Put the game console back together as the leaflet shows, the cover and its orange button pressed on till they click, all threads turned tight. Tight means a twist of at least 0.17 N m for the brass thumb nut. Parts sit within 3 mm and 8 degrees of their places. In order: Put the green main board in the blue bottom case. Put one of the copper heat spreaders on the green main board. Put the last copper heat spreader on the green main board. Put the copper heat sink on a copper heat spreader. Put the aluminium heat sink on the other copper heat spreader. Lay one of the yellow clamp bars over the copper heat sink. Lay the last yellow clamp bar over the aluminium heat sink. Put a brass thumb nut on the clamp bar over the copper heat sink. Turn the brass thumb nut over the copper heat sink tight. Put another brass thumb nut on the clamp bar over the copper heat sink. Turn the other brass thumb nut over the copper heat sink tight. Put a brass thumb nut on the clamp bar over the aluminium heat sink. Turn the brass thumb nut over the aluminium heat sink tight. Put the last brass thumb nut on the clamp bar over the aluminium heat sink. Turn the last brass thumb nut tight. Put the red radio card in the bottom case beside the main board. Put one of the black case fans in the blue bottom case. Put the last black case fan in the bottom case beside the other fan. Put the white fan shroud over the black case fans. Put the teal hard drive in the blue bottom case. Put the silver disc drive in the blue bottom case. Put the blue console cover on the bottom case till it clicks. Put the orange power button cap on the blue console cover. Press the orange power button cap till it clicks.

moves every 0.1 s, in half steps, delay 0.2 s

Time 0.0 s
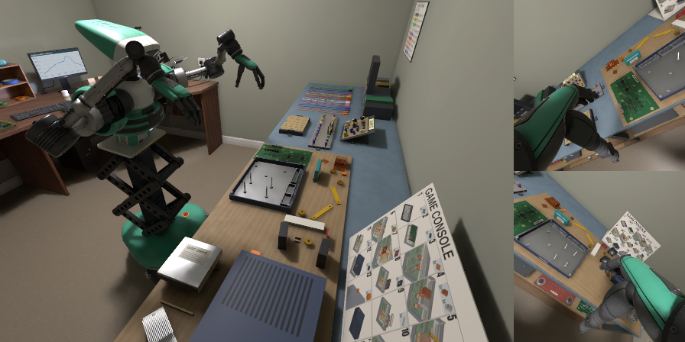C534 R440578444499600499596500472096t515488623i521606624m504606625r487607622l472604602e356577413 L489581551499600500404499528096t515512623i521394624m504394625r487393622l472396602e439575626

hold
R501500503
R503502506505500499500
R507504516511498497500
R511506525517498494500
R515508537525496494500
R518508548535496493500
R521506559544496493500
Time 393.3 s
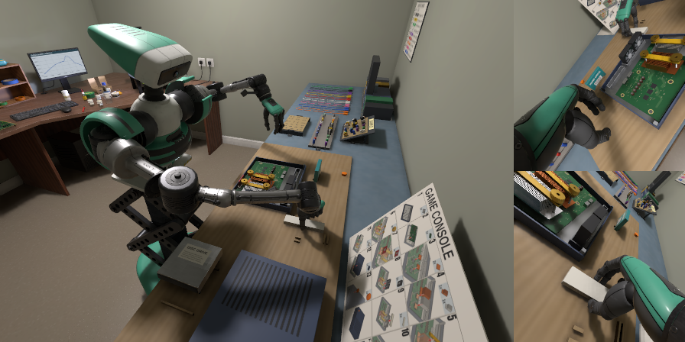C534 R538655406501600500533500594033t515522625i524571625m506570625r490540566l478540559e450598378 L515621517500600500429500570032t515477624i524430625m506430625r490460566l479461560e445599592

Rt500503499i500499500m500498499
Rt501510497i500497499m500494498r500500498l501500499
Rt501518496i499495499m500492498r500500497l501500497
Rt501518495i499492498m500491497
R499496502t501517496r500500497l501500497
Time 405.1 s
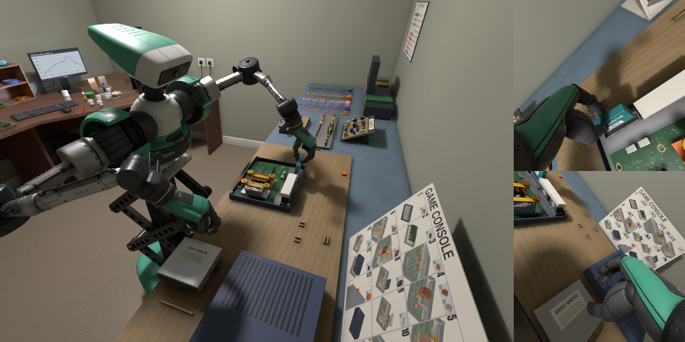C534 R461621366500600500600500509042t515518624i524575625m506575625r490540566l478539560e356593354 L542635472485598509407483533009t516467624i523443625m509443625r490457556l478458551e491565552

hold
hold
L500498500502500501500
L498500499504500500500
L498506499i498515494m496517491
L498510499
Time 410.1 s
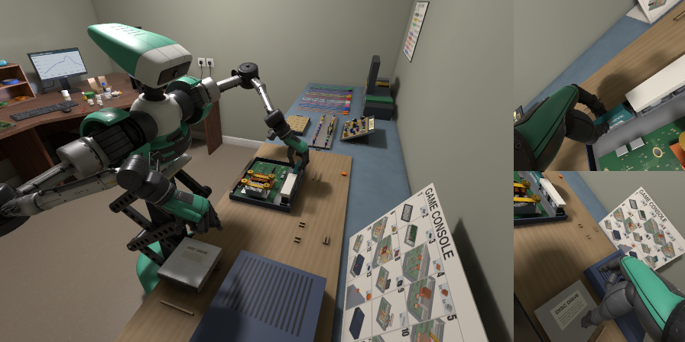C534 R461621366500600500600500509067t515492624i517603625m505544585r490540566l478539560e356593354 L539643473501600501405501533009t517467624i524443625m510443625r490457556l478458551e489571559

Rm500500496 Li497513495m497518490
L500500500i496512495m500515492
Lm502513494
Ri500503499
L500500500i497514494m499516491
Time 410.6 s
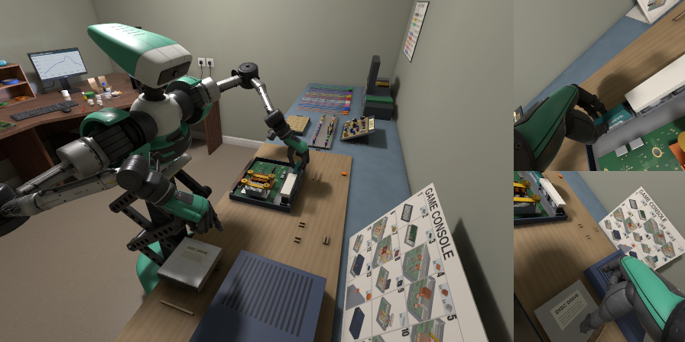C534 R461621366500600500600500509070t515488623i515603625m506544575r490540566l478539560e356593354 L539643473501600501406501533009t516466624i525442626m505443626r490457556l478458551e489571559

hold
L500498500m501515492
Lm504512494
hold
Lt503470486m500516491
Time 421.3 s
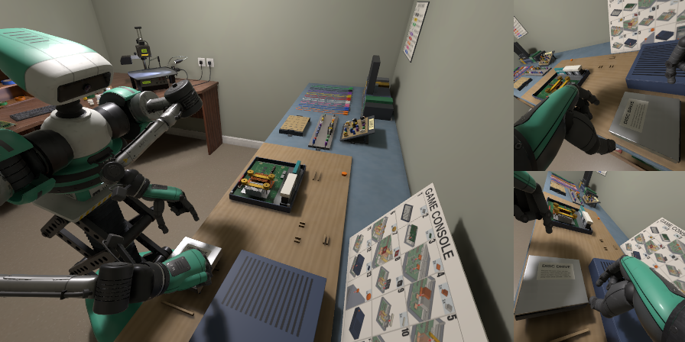C534 R462635342504596529579479558011t515528624i515564625m506544574r490540566l479539560e359584312 L443631381523596482409514460050t516498624i515408627m506456574r490460566l478461559e439565455

R499506502499500502500 L500506500t500490500i500513500
L499508502t500492500i500512500
L499508502t500492500i500512500
L499508502t500502500i500502500
L500510500t501493498i501509498m500500499r500500499l500500499
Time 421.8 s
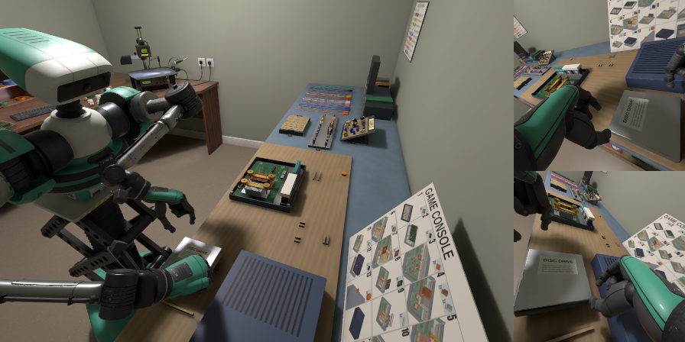C534 R462640343504596529579480558011t515528624i515564625m506544574r490540566l479539560e360585312 L443633381523596482410514460022t515478624i515425625m506456574r490460566l478461559e439566454

L500510500t500499500i500502500m500499500r500500501l501500500
L499510502t500497500i500502500m500500501r500500501
L499510502i499501501m500500501
L499510502t501491498i501509498m500500499r500500499l500500499
L500508500t500499500i499500500m500500499r499500500l499500500
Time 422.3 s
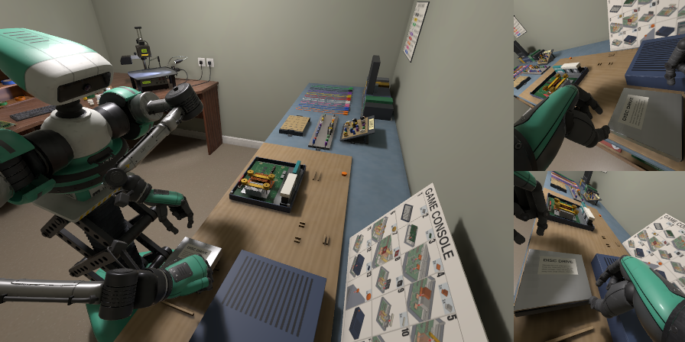C534 R462640343504596529579480558011t515528624i515564625m506544574r490540566l479539560e360585312 L443636382523596482409514460014t515473624i516432625m506456574r490460566l479461559e440567454

L500506500t500497499i500503499
L502506501t500489497i501512497m500500498r500499498l500500498
L499506502t499500500i500501500m500500501r501500500l501500500
L499506502t500494499i501505499m500500499r500500498l501500499
L499506502t500509502i499491502m500500502r500500501l500500501e503512499
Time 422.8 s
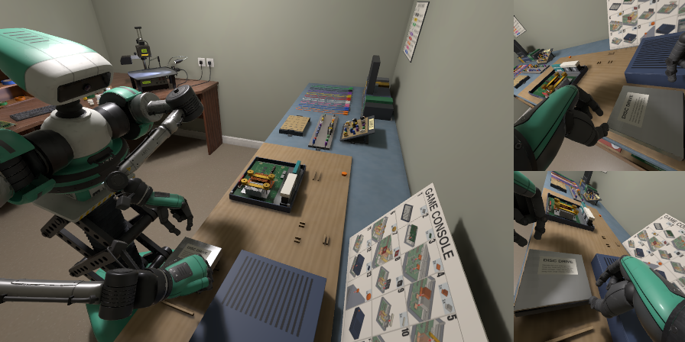C534 R462640343504596529579480558011t515528624i515564625m506544574r490540566l479539560e360585312 L443638382523596482409514460006t516468623i516437624m506456573r490460566l478461559e440568454

L500506500t500507502m500500501l500500501
L500506500
L500504500
Lt500501500
hold
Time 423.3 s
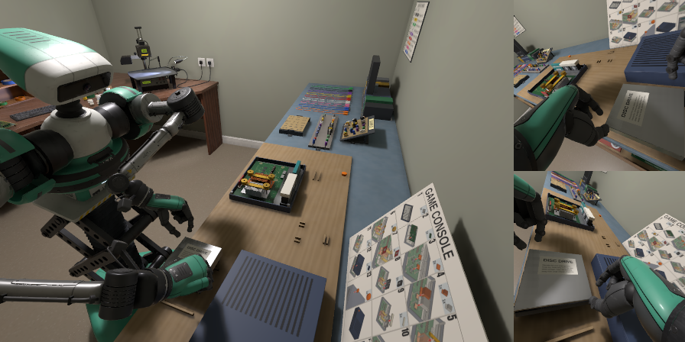C534 R462640343504596529579480558011t515528624i515564625m506544574r490540566l479539560e360585312 L443640382523596482409514460010t515470624i516435625m506456574r490460566l479461559e440570454

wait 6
R500508500501500498500 L499508502e503512499
R500518500 L499518502498500499500e504522498
R500528500 L500526500e505528499
R500528500 L502528501e504530498
R500528500 L502528501e504530498
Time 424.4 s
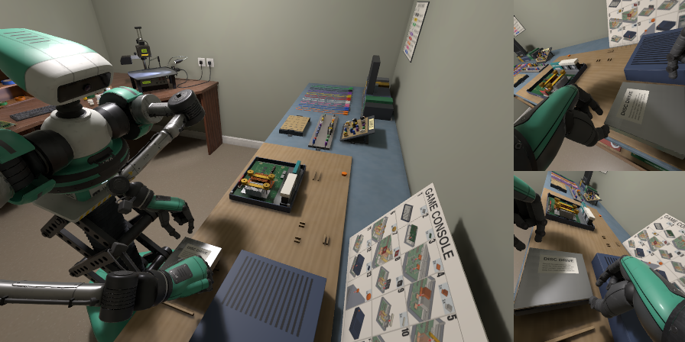C534 R462642343504596529579479558011t515528624i515564625m506544574r490540566l479539560e360586312 L443642382523596482409514460011t515471624i515435625m506456574r490460566l479461559e441573454

R499520502 L500520500
R496514507 L500512496
R497502510 L503502490e499514495
R498500508t501501500 L504500493e499514497
hold
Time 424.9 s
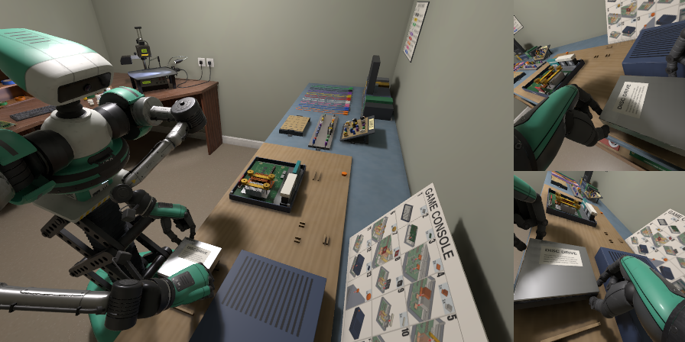C534 R462648343504596529579479558012t514528624i515564625m506544574r490540566l479539560e361588312 L443648382523596481410514460011t515471624i515435625m506456574r490460566l479461559e442578453

R498500503t503502500 Lt500496500i500502500
R498500503t504503500 Lt501491498i501507498m500500498r500500498l500500498
Rt503503500 Lt502487497i502512497m500500497r500500497l501500497
R498500508t503509498i501493498m500500499r500500499l500500499 L502498497t502484495i502515495m500500497r500500497
R497500510500500500500t503515496i502487496m500500497r500500497l501500497 L502498492t503485495m500500497r500500497l501499497
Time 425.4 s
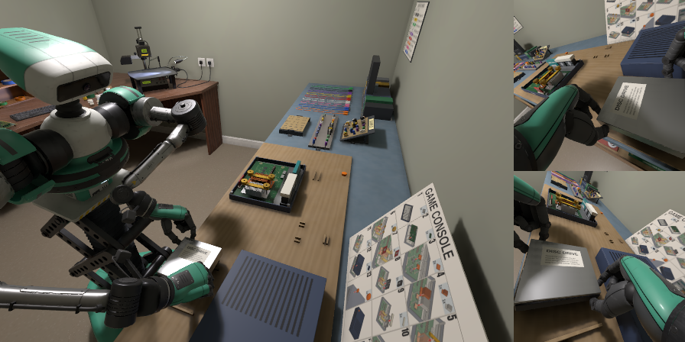C534 R461648344505596529579479558013t513526625i515565625m506544574r490540566l479539560e360588312 L444648381523596481410514460009t514470624i515435625m506456573r490460565l479461558e442580453

R496500511t504519495i503484495 L502498492t504484495i503515495m500500497r500500497
Rm500500497r500500497l501501497 L503498490t505485496m500500497r500500497l500500498
R496500511m500500497r500500497 Lt505486496m500500497r500500497l500500498
R495500513m500500497l500500498 L503498490498500499500
Rt506518495m500500497r500500497l500500498 Li502515496m500500497r500499497l500499498
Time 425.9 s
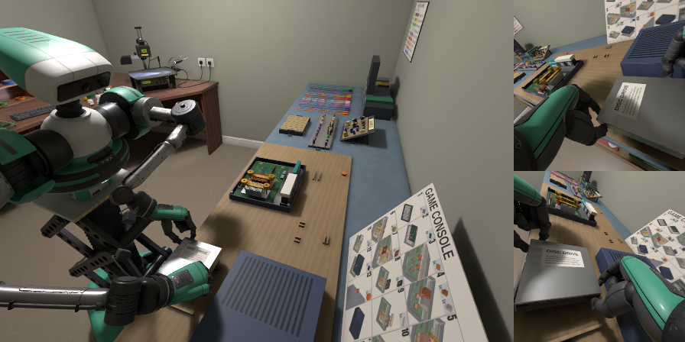C534 R461648344505596528579479557011t511528624i515563625m507544571r490540562l479540556e360588312 L444648380523596482410514459007t513468624i515436625m507456568r490460560l479460554e441580452

hold
Rm500500497r500501497l500501498 Lt506486496m500500497
L505498491m500499498r499499499l500499499
R495500516m500500497r500501498l500501498
hold
Lt507486495m500500499r500498499
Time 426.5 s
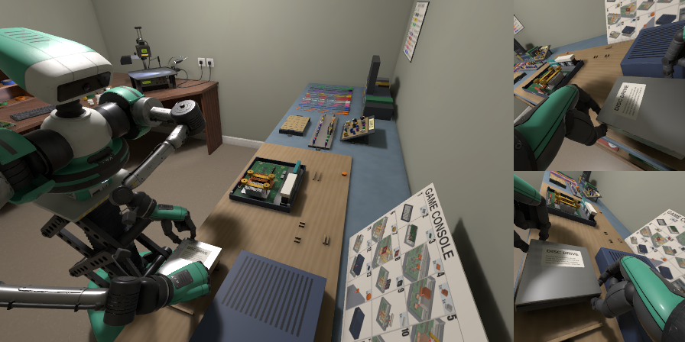C534 R461648344505596528579479557011t511528624i515563625m507544566r490540558l478541553e360588312 L444648380523596482410514459007t512468624i515435625m507456564r490459557l479459552e441580452

Rt507518495m500501498r500501499 Lt504485495i503516495
hold
hold
Rr499502499
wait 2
R496490514 L502488492
R496478514 L502478492e502504504
R496466514 L502464492
R494458515502498501500 L503456495
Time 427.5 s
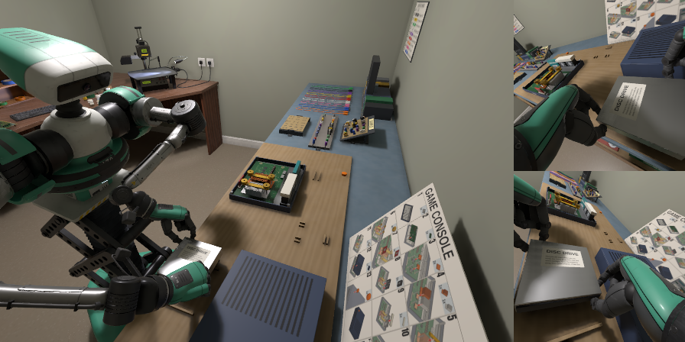C534 R461647344505596528580479557011t511528624i515563625m507545562r490543556l478541551e359588312 L444647380523596482410514459007t511467623i515436625m507455562r490457556l478458551e441580452

R492448514502502501500 L508444495498506499500
R487440513502510501500t508519495i502486496 L511438497498514499500
R486440515502518501500 L519436504498522499500
R485444521501524503500 L528440512498528499500t507486496
R487454530501526503500 L534450520498530499500e517462570
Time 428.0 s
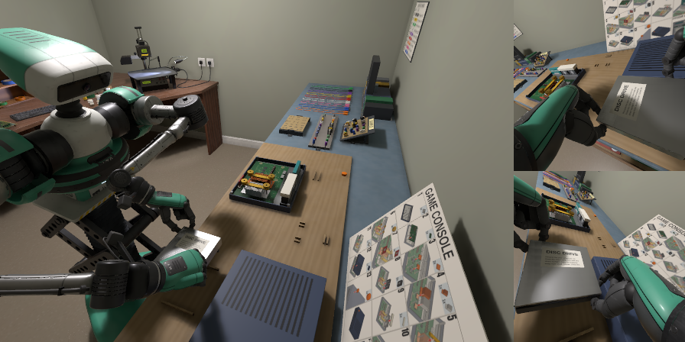C534 R460635343507596528583479552011t511528624i515563625m507545562r490543556l478541551e356584311 L445635381522596481408514464007t511467623i515436625m507455562r490457556l478458551e443577456

R490462536502528501500e472474497 L539460525498532499500
R493474543502528501500e479472499 L542470527498532499500
R496480546502528501500e489472503 L544478528498532499500e515506588
R498488547502528501500 L544484528498532499500e511512588
R498494550502528501500t505518495 L542492527498532499500e505512582
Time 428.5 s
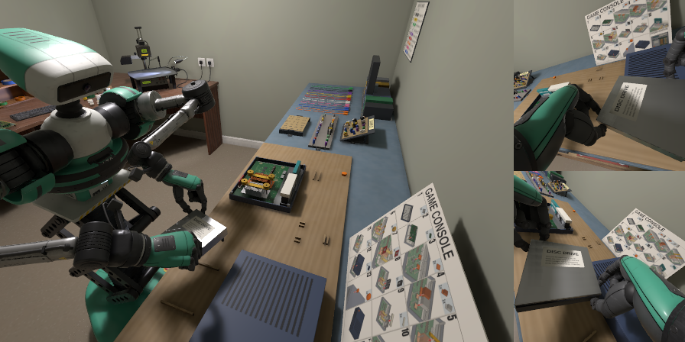C534 R459626347513596525593479531011t512528624i515563625m507545562r490543556l478541551e348578310 L454626387517596477402514487007t511467623i515436625m507455562r490457556l478458551e447569475

R498494550500528500500 L540492526498532499500e499506581
R497496549500528500500 L537494524498534499500e495508576
R497496549500528500500 L538494522498534499500e491506571
R498494547501526498500 L535494519498530499500
R500494535501516498500 L523494509497520498500
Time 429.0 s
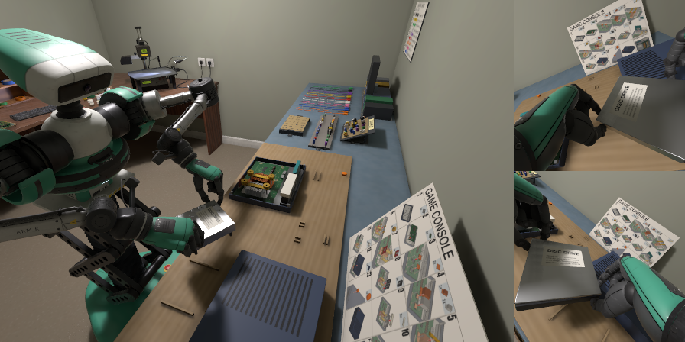C534 R458625357519596520598480503011t512528624i515563625m507545562r490543556l478541551e348572311 L466625397509596473402514516006t511467623i515436625m507455562r490457556l478458551e448572497

hold
hold
hold
R496494526500512500500 L507494500499514502500
R496492542500524500500 L523494509499528502500t508486496i502514496
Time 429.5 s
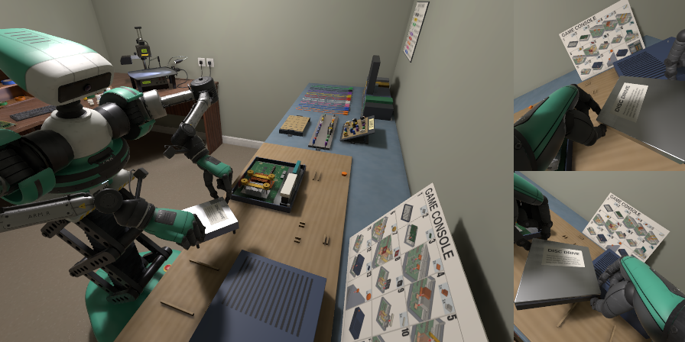C534 R458625361521596518598480492011t512528624i515563625m507545562r490543556l478541551e350571312 L470625399507596472405515527006t511467623i515436625m507455562r490457556l478458551e446573505

R498492555501528498500 L532494517497534501500
R501494557501528498500 L534494518497532501500
R502494555501528498500 L533496515498532499500
R503494553501528498500 L532496512498532499500
R505496554501528498500e569472536 L531496511497532501500
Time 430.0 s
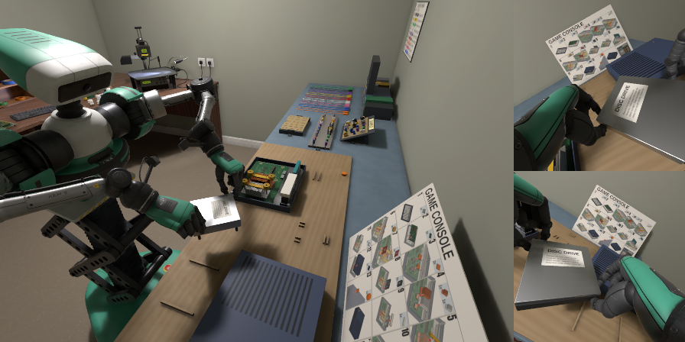C534 R458624370525596513593480471011t512528624i515563625m507545562r490543556l478541551e357568314 L478625404500596471413514547006t511467623i515436625m507455562r490457556l478458551e444575513

R506496557501528498500 L531494514497532501500
R508494558500528500500 L531496514498532499500
R509494559502528501500 L531496514498532499500t509485496
R511494560500528500500 L531496514499532502500
R512496563501530498500 L533494515499532502500
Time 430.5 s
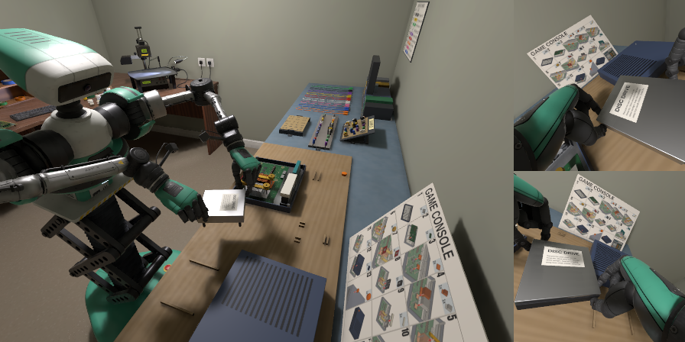C534 R458624382527596506582480447011t512528624i515563625m507545562r490543556l478541551e374563323 L488625409492596472429514569006t511467623i515436625m507455562r490457556l478458551e442577518

R515496565501530498500e575486581 L532496517498532499500
R519494567500528500500 L532496521498532499500
R524494570500526500500 L534496525499528502500e508516482
R526494571501524498500 L532496528499524502500e508510482
R524496561501514498500 L527496530497516501500
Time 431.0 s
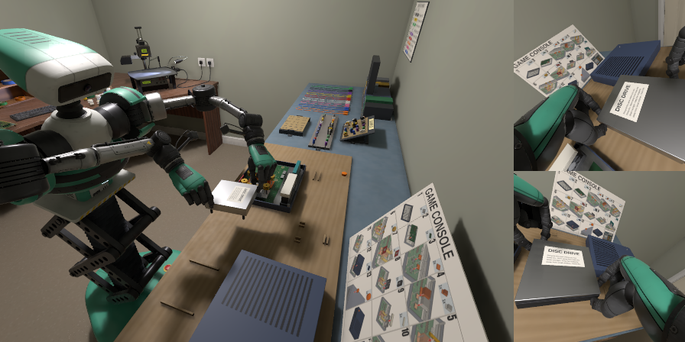C534 R462624397527596499566480427011t512528624i515563625m507545562r490543556l478541551e392559340 L498625415485596475450515586006t512466624i515436625m507455562r490457556l478458551e444583516

R524494549 L520498533
R523494537 L513494529
R519496527 L508494521500502500500
R511496516 L501496510
hold
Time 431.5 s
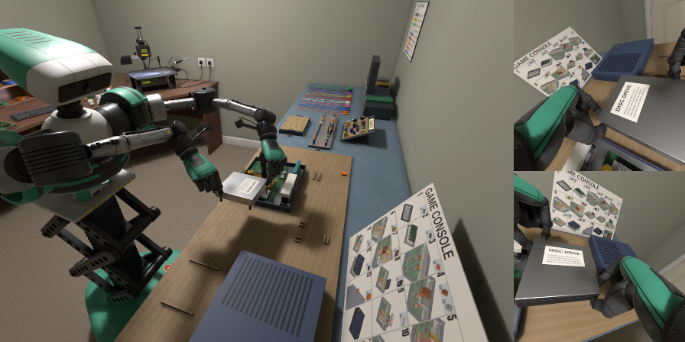C534 R467624409527596496559481421010t513528624i515563625m507545562r490543556l478541551e402561356 L505625423483595475458515589005t513466624i515437625m507455562r490457556l478458551e444585515

hold
hold
B500502500
B500509500
B499518500
B499528500
